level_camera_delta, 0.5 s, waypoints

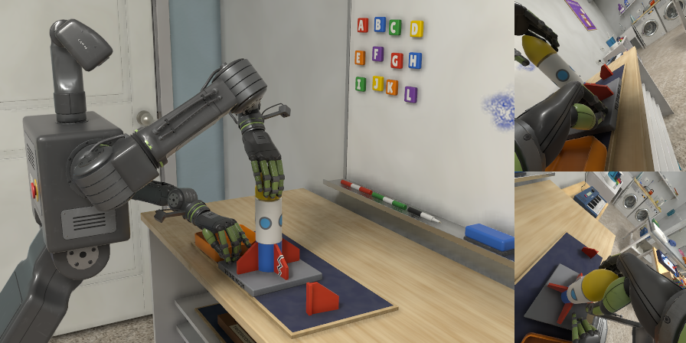R 23 407 1413, -1 100 -1, 41 0 -91, 75, tips 15 2 125, 21 92 125, 4 92 126, -13 92 122, -28 93 108. L -80 603 1437, 38 86 -34, -62 51 60, 0, tips 14 -47 122, 22 -52 126, 3 -50 126, -12 -47 122, -28 -90 109. Base. Camera 643, 0 25 97, 100 1 0

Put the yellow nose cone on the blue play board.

R502500497500627500500t500500500i500500500m500500500r500500500l500500499 L499509501501500502500t502500501i498509497m500503499r500500500l500500500 B500500500
